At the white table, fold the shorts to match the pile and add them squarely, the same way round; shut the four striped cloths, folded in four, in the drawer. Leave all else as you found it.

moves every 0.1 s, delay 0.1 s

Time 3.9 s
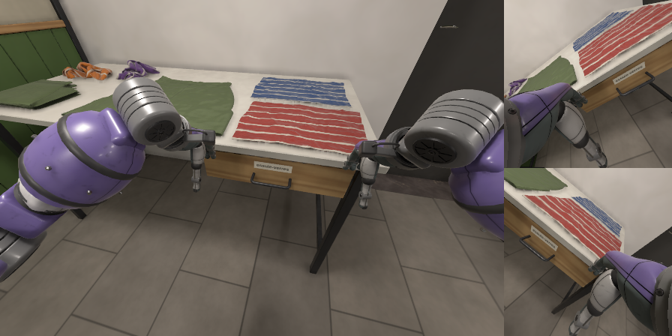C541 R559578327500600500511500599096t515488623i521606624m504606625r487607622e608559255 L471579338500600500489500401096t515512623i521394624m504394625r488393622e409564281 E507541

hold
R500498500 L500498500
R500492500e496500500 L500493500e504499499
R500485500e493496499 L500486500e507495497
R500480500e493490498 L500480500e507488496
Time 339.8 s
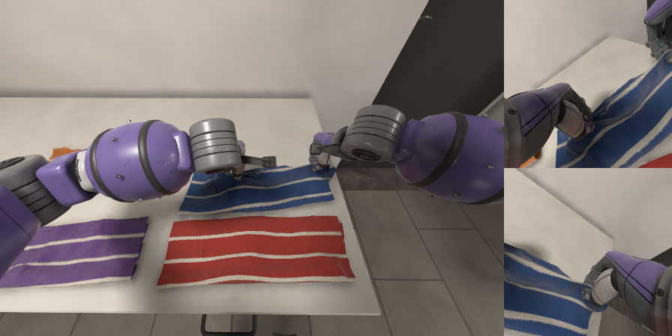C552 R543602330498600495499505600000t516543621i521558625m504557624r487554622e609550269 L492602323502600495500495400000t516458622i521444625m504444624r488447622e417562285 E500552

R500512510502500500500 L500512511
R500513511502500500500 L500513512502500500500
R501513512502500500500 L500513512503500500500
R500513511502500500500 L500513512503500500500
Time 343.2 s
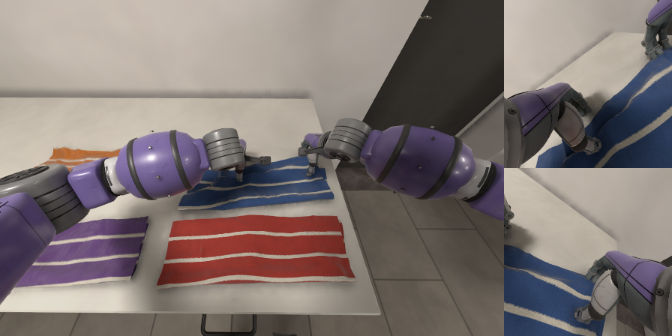C552 R543616346498600501499499600060t515506624i521580625m504582625r487581622e602558273 L492616340501600502500502400055t515492624i521422626m504422625r488421622e421566284 E500552

R500493503t500509500i500497500m500497500r501494500 L500493503t500492501i500503500m500502500r500505500
R500492503t500516500i500493500m500493500 L500493503t500496500i500502500r500502500
R500494504t501519498i500490499m500492499r500496500 L500495504t500495500i500502500m500502500r500502500
R500498505t500501500i500497500m500497500r500498500 L500497505t500495500i500503500m500504500r500502500
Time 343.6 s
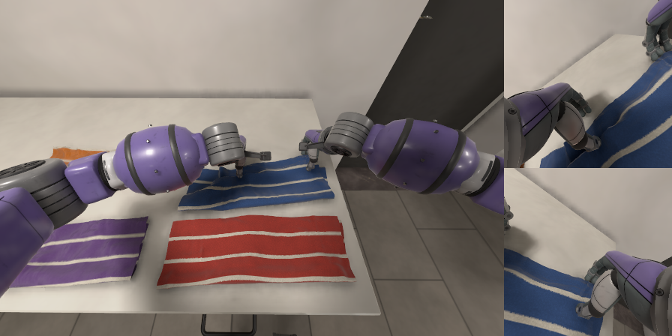C552 R543613347498600501499499600045t515518624i521576625m504580625r488576622e602556274 L491613341502600502500502400049t515488624i521423626m504423625r488424622e420564285 E500552

R500499505t499499500m500496500 L500499506
R500499505t499500500i500499500m500499500r500498500 L500499506t500495500i500503500m500503500r500503500
R500499504t500500501i500499500 L500499504t499495500i500502500
R500500503 L500500503t500495499i500503499m500502499r500506500
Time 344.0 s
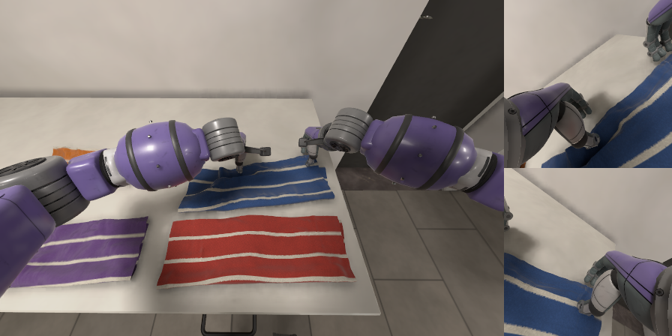C552 R543613349498600500499500600038t515521624i521572625m504576625r488574622e602556275 L491613343502600502500502400040t516482625i521427626m504427625r488426622e421564286 E500552

Rt501506499i500496499m500497500 Lt500499500i500501500m500501500r500501500
Rt500501500i500500501m500499500 Lt500499500r500499500
Rt500503499i500499500
Rt499498500i500502500m499498500
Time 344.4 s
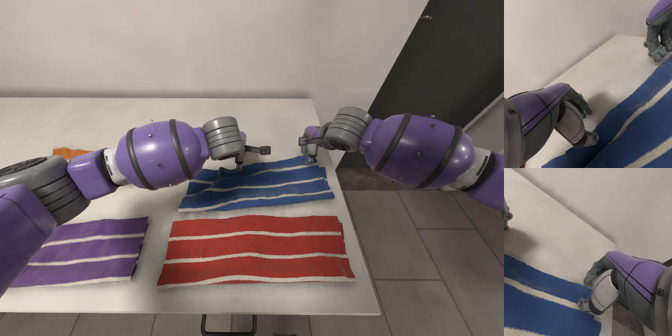C552 R543613350498600501499499600035t515523624i521571626m505574625r488573622e601556275 L491613344502600502500502400036t515479624i521428625m504428625r488428622e421563286 E500552

Ri500501500
L500500500
L497499499
R501500500501500500500 L493496496
R502500500t500501500i500498499r500499500 L487494494
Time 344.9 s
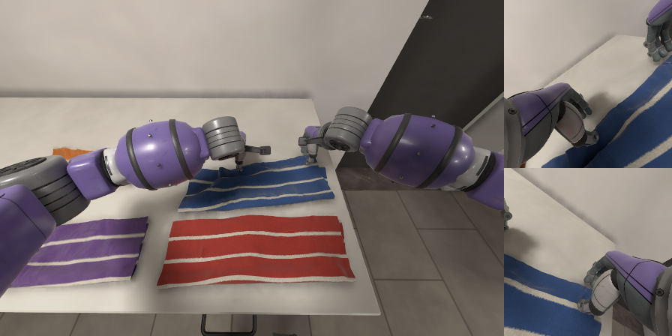C552 R543613350498600501499499600035t515522624i521572626m504572625r488573622e601556275 L491613344502600502500502400035t515478624i521428626m504428625r488427622e421563286 E500552

R502500500502500500500t501506499i500495499m501499500 L482492491
R502500500t500501500i500499500m501500500 L478492490
R502500500501500500500t500506499i500497500m500498500 L476495490
R501501500t500497501i500502501m500500501 L475498491e477493487
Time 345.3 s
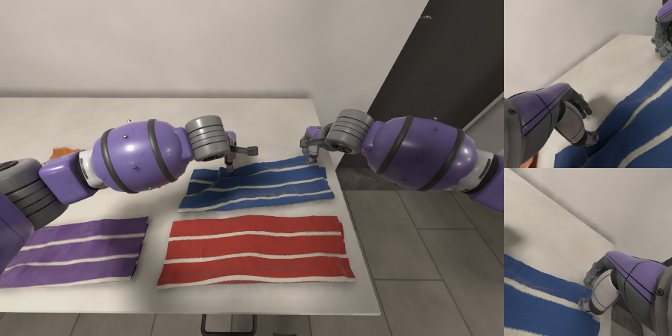C552 R544613350498600503499497600030t515525623i521569625m504572625r488572622e602556274 L484609340502600502500502400035t515478624i521428626m504428625r488427622e413562283 E500552

R501502500 L475500491e477492486
L474501491e477493485
R501501500i500501500 L474502491
R501501500 L475501492
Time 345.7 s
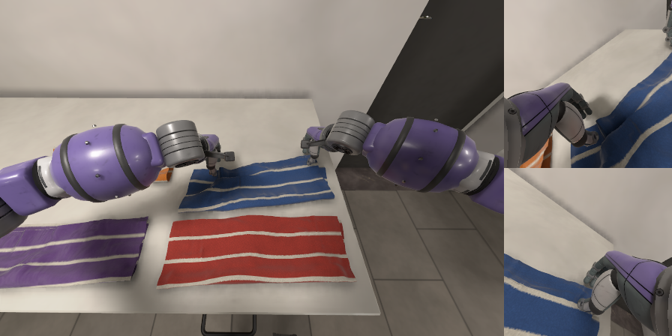C552 R544613350498600503499497600033t515523624i521571626m504572626r488572622e602556274 L472609336502600502500502400035t515478624i521428626m504428625r488427622e403559276 E500552

R502501500 L474501492
R501503500 L478505492
R501506500 L484512494
R500508500 L491516497
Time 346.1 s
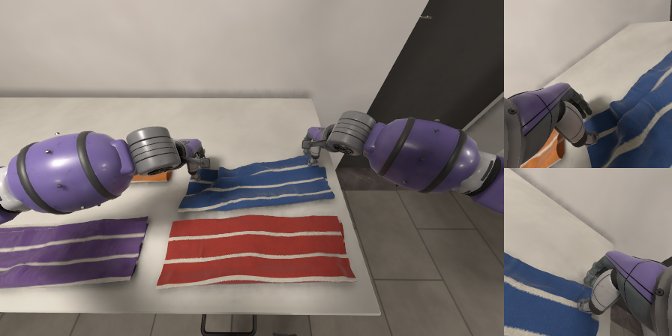C552 R545614350498600503499497600034t515523624i521571626m504572626r488572622e602556274 L462610332502600502500502400035t515478624i521428626m504428625r488427622e395557269 E500552

R500507500 L497516499
R500504500 L500511500
hold
hold
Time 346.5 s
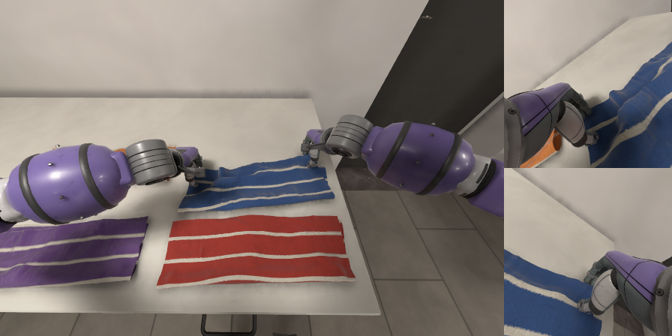C552 R545616350498600503499497600034t515522624i521571626m504572626r488572622e602557274 L460616332502600502500502400035t515478624i521428625m504428625r488427622e395558267 E500552

Lt500501500
Lm500499500
Rt500502500i500497500m500498500r500495500
R500503499t501508499i500494499m500497499r500493500
R500503498501500499500t501514497i500491498m500495498
R501503497t502517496i499491498m500494498r500496500
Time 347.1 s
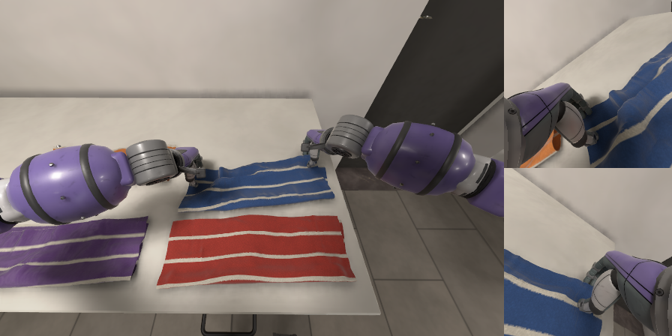C552 R545616350498600503499497600030t515524624i521568625m504570625r488568622e602557274 L460616332502600502500502400035t515478624i521428625m504428625r488427622e395559267 E500552

R501502497501500500500i499493498r500497500
R500501497t500508498m500495499r500497500 Li500499500
R500500497501500500500t500505499i500497499m500496500r500497500
R500500497i500497500r500497500 Lt500501501m499499501
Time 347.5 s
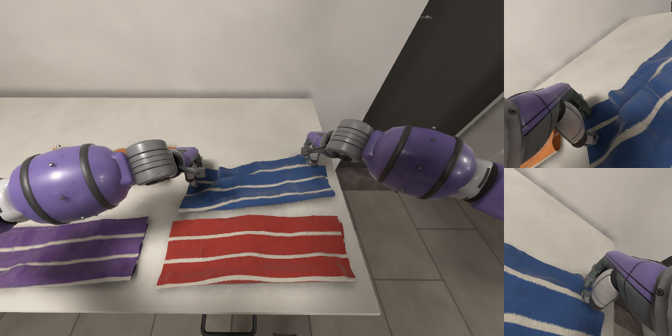C552 R545617348498600504499496600006t517540620i520559623m504564624r488563622e603558273 L460616332502600502500502400036t515478624i521428625m504428625r488427622e395558267 E500552

R500500497t500503500i500497500m500497500r500497500
R500500497t500503500i500497500m500497500r500497500
Rt500503499i500497499m500497499r500497500
R500501499t500504499i500496500m500497500r500497500 Lm500499500
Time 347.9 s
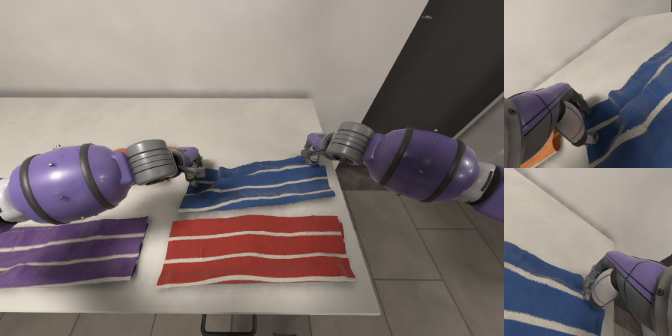C552 R545616347498600505499495600000t516544620i520556623m504560624r488559622e603558272 L460616332502600502500502400036t515478625i521427625m503428626r488427622e395558267 E500552

R500501499m500497500r500497500
R500500499t500504499i500496499 Lm501499500
R500501499t500505498i500495498m500497499r500498500 Lt501502500i500501500
Rm500497499r500498500
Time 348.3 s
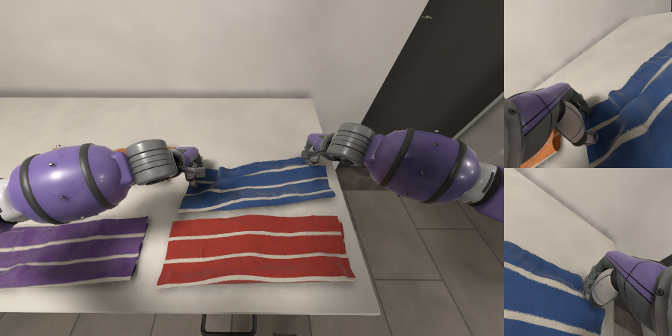C552 R545616346498600505499495600000t516544621i520555624m504558624r488556622e604558271 L460616332502600502500502400036t515478625i521427625m504428625r488427622e395558267 E500552

hold
Rt501505498
Ri500495498 Lt500502500
R500500500t501506498 Li500499500
R500497500
R500494499
R501489498i499494498r500499500e504492500
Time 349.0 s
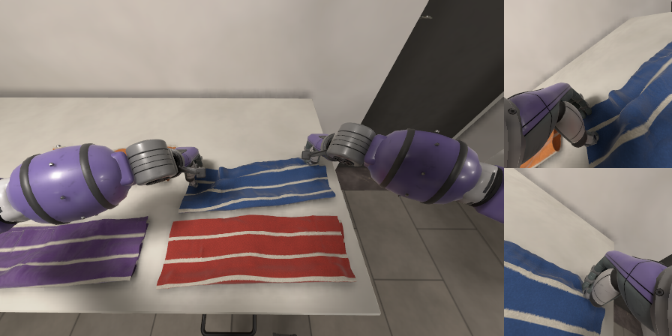C552 R545616346498600505499495600000t516546620i521555624m504555623r488554622e604557271 L460616332502600502500502400036t515479624i521428625m504428625r488427622e395558267 E500552

R501486497500500501500m500499500 Lm499499500
R501486495
R501487492500500501500t499492504i501503502m500502502r500498500
R501487491499500501500t500495504i501500502m500499502r500495500
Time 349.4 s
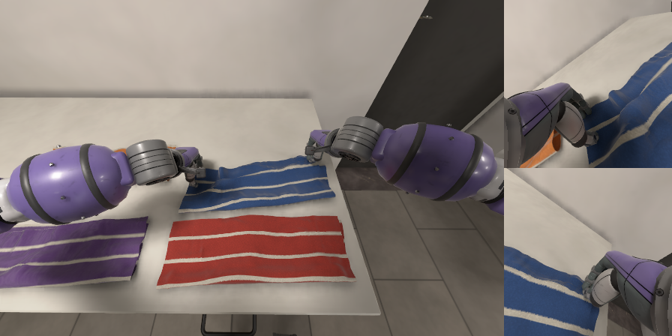C552 R545611345498600505499495600000t515546620i520555624m504554623r488553622e606555271 L460616332502600502500502400036t515479624i521428625m504428625r488427622e395559267 E500552

R501488491499500501500t500497503i500498501m500498501r500498500 Lt501502500
R501488491499500501500t500503501i500494500m500496500
R501488491499500501500t500503499i500497499m500499500 Lm501499501
R501492495500500501500t501511496i500493497m500497499
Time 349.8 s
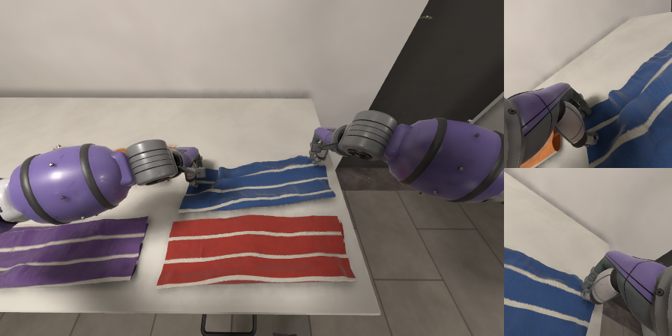C552 R546605340496600504499496600000t515541625i521554626m504553625r488550622e609552269 L460616332502600502500502400036t515479624i521428625m503428625r488427622e395558267 E500552

Rt502517493i499490496m500495498
Rt501512495i499492497m500496498
R500500500t501502500i499497499m500499500 L500500500
R500500500t501501500m500500501
Rm500500501
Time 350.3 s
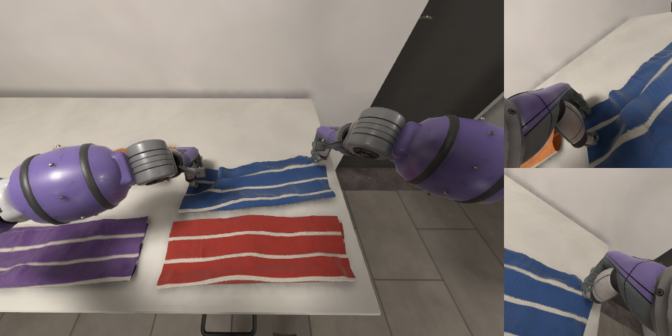C552 R546603339495600504500496600000t514543624i521553625m504551626r488551622e610552268 L460616332502600502500502400037t516480624i521427625m504428626r488427622e395558266 E500552

Rm500500499
Ri500497499 Lm499499500
R500500500500499500500 Lt500500501
R499500501500496500500t501500499i500499499m500501500r500502500
R499500502500492500500t500497500i500502500m500503501r500504500
R500501502500487500500t500492500i500506500m500506501r500508500 Lt499500500
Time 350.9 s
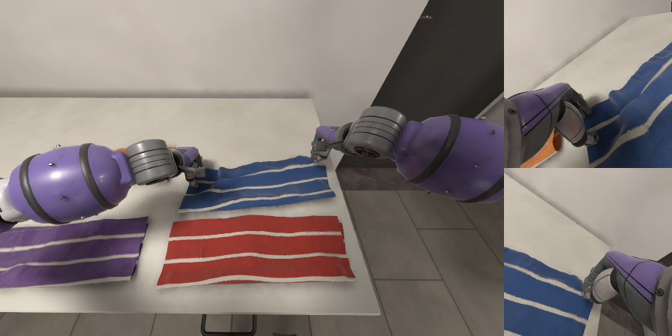C552 R545603339495600504495496600000t515542624i521553625m504552625r488552622e610551267 L460616332502600502500502400037t515479625i521427625m504427625r488427622e395558267 E500552

R499501502500483500500t500494500i500504500m500504500r500505500
R498501503500482499500t500493500i500506500m500506500r500507500 Lm501500500
R498501504501482499500t501497500i500503500m500503500r500503500
R499501503501482500500t501495500i500505500m500506500r500506500
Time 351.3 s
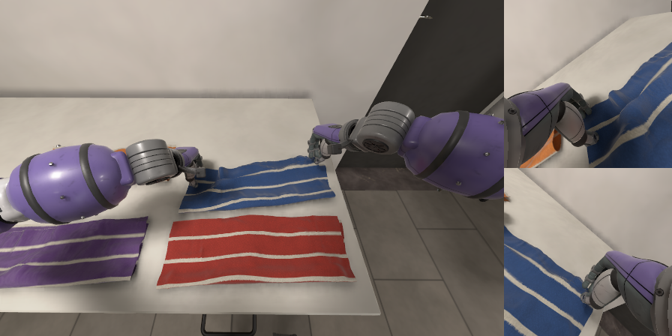C552 R545604340495600503471496596009t514534624i521559625m504559625r488560622e611549266 L460616332502600502500502400037t515479625i521427625m504427625r488427622e395558267 E500552

R499500503500482500500m500504500r500503500
R499500504500482500500t500494500i500506500m500506500r500505500 Lt500500499m500501500
R498501503500481500500t500497500i500503500m500503500
R498501503500482500500t500495500i500505500m500505500r500505500
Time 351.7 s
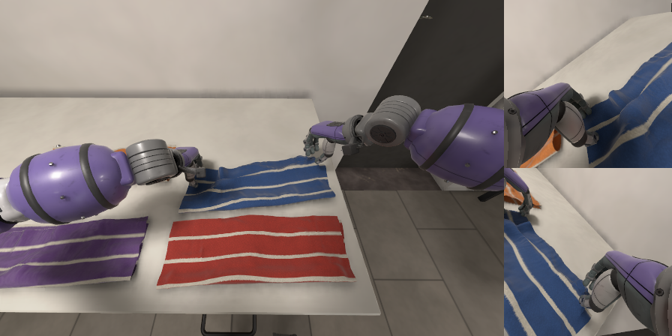C552 R544604342495600502446496584021t515529624i521565625m504565625r488565622e612548267 L460616332502600502500502400037t515479624i521427625m504428625r488427622e395558267 E500552

R499500504500482500500e497495507
R499501503500482499500t500494500i500505500m500505500r500505500
R498501503501482499500 Lt500499500m499500500
R498501503501482500500t500494500i500505500m500505500r500505500 Li500501500
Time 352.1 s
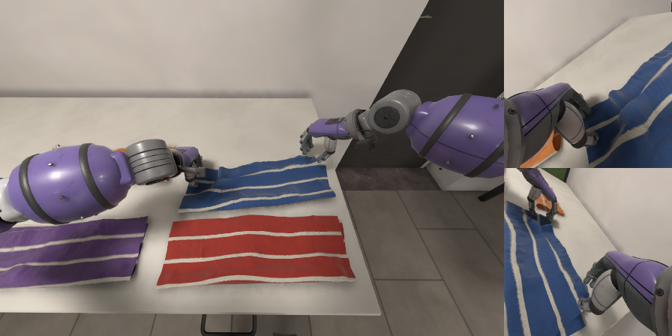C552 R544604343495600500426496567031t515524624i521570625m504570625r488571622e610546270 L460616332502600502500502400037t515479624i521427625m504428625r488427622e394558266 E500552

R499501503500482500500t500497500m500503500
R498501503500482499500t500495501i500505500m500505500r500505500
R498501503500482499500
R498500503500481500500t500495500i500505500m500505500r500505500 Lt500500501
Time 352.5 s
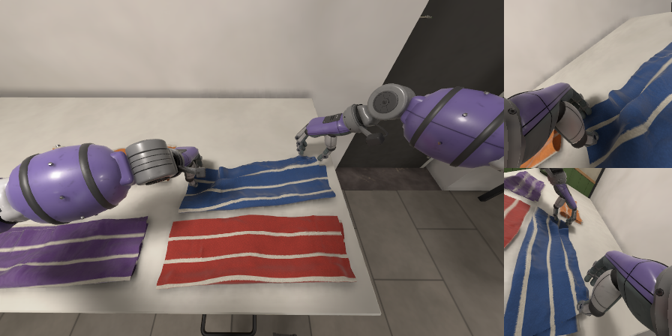C552 R543604344496600500410496544042t515518624i521575625m504575625r488576622e607548273 L460616332502600502500502400036t515479624i521428625m503428625r488427622e394558267 E500552

R498501503501482500500t500498500i500502500m500502500r500502500
R498502503501482499500t500496500i500504500m500504500r500504500 Lm501499500
R499504503500482499500
R499505503500482499500e483500515
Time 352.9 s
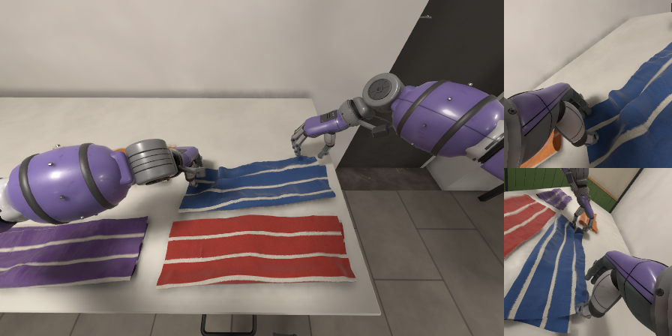C552 R542605345496600499402496518051t515514624i521580625m504580625r488580622e601550278 L460615332502600502500502400036t515478625i521428625m504427625r488427622e395558267 E500552

R499507503500482499500e481500515
R499508504500482500500e479502515 Lm500501500
R499510503500482500500e477503516
R498509503500482499500
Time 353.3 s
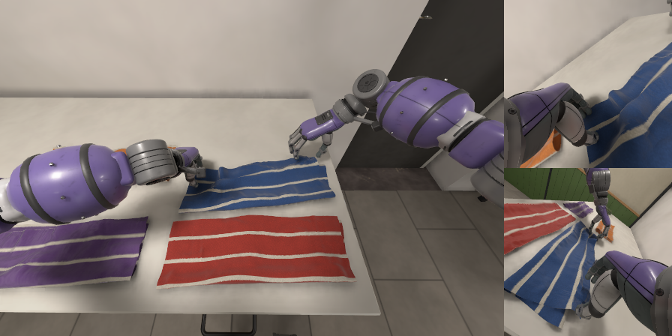C552 R542608347496600498401496491053t515513624i521581625m504581625r488582622e593551285 L460616332502600502500502400036t515478625i521428625m504428625r488427622e395558267 E500552

R498508503500483499500 Lt500501499
R499506502500486499500
R500504502500490499500
R500502501 Li500499500
